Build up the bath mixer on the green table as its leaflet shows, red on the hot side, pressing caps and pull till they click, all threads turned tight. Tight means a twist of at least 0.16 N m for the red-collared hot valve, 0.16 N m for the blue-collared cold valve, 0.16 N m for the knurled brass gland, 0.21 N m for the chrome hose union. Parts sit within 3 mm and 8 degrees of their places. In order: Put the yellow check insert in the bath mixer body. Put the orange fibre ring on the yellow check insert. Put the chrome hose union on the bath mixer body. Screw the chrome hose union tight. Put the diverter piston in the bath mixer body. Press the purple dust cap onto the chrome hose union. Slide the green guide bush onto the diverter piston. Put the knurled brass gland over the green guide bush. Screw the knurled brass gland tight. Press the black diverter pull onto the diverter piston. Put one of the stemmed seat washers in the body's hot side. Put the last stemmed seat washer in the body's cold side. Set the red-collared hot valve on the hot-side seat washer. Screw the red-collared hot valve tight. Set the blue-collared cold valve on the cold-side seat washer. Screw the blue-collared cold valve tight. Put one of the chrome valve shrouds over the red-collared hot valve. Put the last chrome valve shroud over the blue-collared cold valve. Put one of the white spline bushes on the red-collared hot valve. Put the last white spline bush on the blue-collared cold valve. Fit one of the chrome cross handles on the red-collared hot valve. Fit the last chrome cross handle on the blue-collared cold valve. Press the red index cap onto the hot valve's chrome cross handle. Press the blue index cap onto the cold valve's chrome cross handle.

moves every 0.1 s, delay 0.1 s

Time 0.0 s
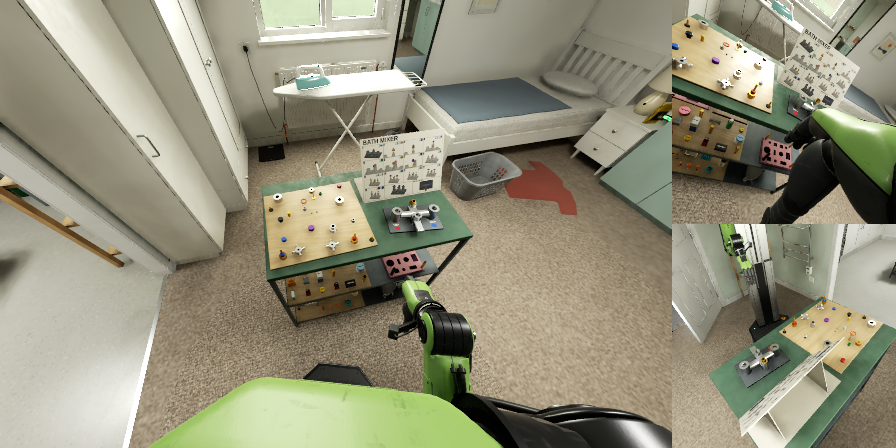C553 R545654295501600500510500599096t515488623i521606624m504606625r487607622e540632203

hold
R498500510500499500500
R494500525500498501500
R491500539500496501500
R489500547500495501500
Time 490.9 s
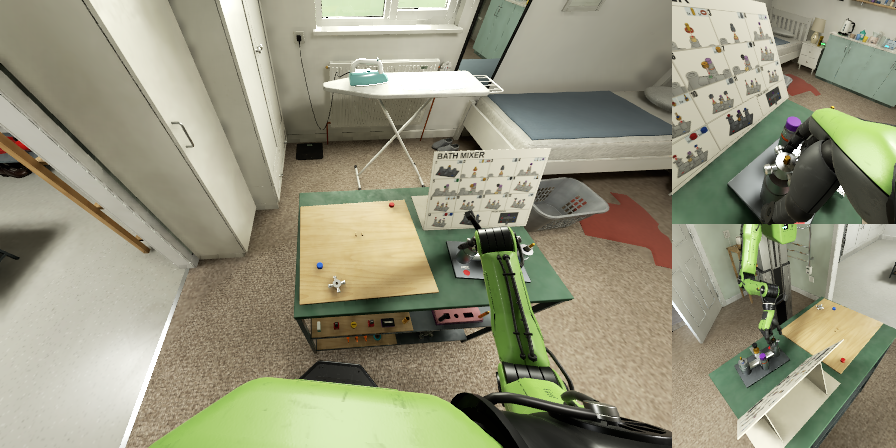C553 R610653344490594533596500527044t515506624i516588626m506544574r490540566e584623248

R497500504500498500500
R497500503
R497500502500499500500
R498500501500499500500
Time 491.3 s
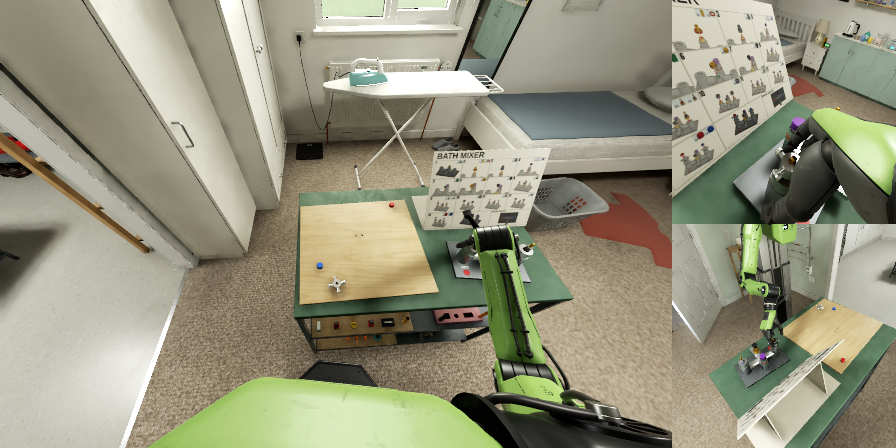C553 R609653345490594533596500529045t515506624i516588626m506544574r490540566e583623249

R498500501
hold
hold
hold
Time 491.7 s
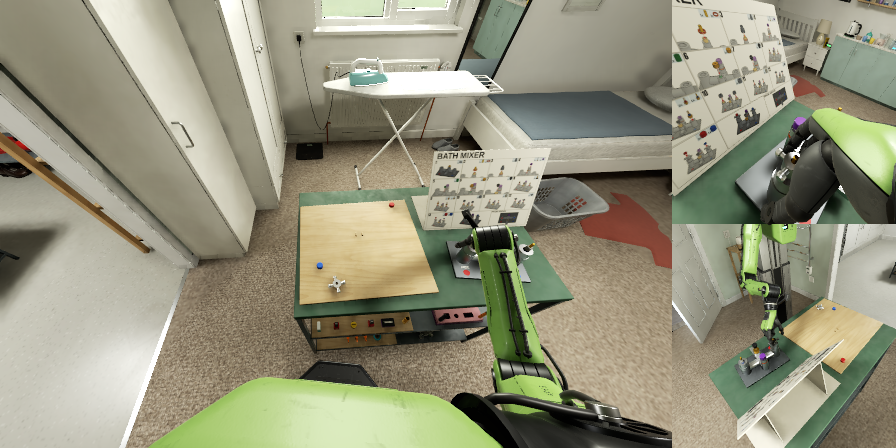C553 R608653346489594532595500530045t515506624i516588626m506544574r490540566e583623249

R501498500
R502495500500501500500
R502488500500502500500
R500481500500503500500
R500477500500503500500
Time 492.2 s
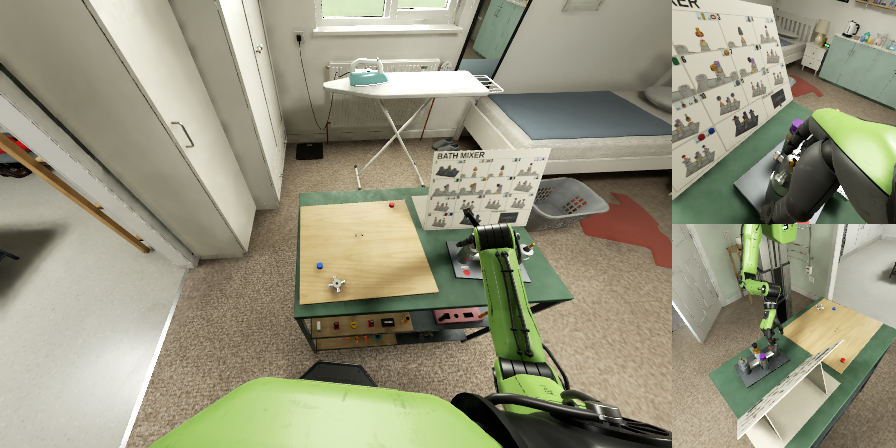C553 R609651346490594533596500529045t515506624i516588626m506544574r490540566e583623250

R499478500500503500500
R500486500
R500494500500501500500
hold
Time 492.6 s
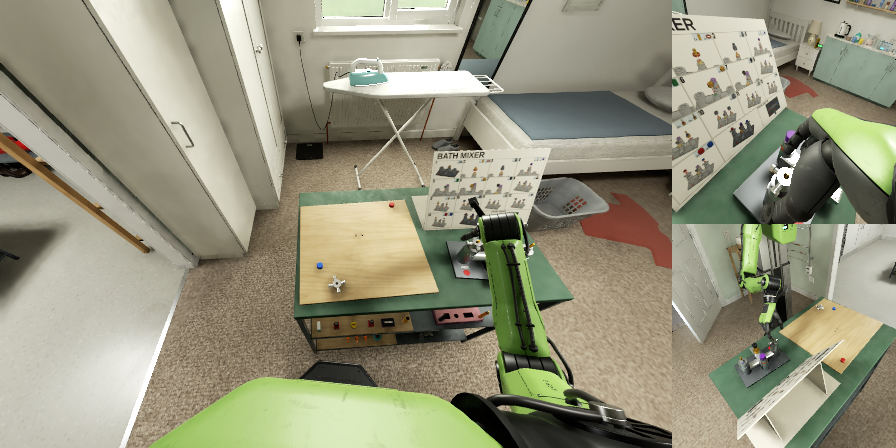C553 R609643346491594533597500525045t515506624i516588626m506544574r490540566e585621252

hold
B500500501
B500500507
B500500517
B500500530
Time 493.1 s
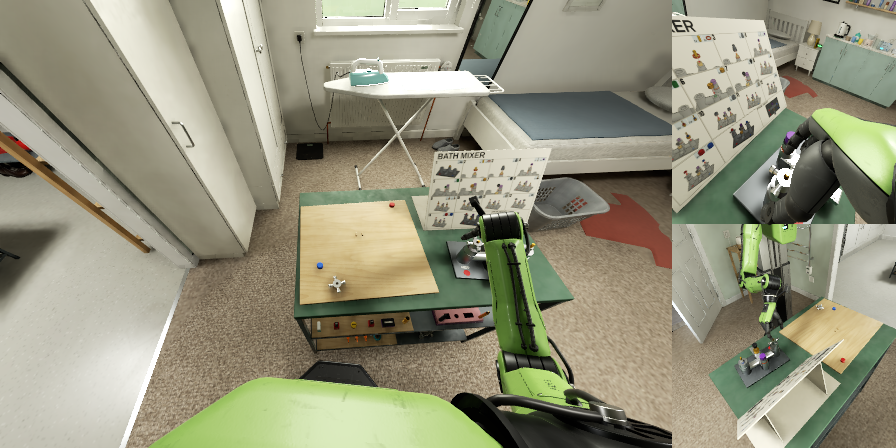C553 R609643346491594533597500525045t515506624i516588626m506544574r490540566e584621253

R499500501 B500500542
R498500501 B500500553
B500500562
R499500501 B500500570
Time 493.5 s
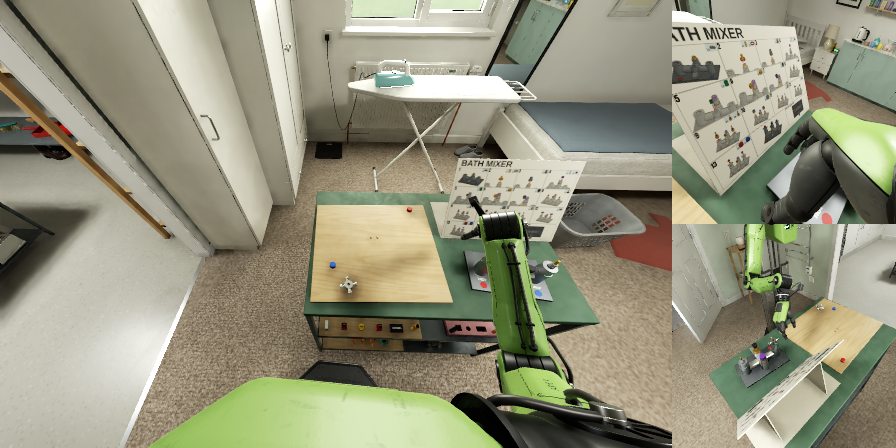C553 R609643346491594533597500525045t515506624i516588626m506544574r490540566e584621254

R499500501500500500500 B500500576
B500500579
B500500581
B500500582
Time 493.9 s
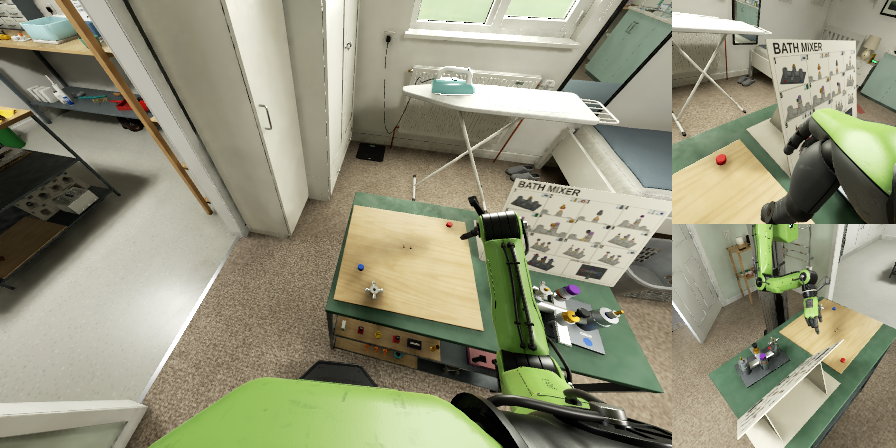C553 R608643346491594533597501525045t515506624i516588626m506544574r490540566e583621255

B500500580
B500500576
B500500570
B500500562
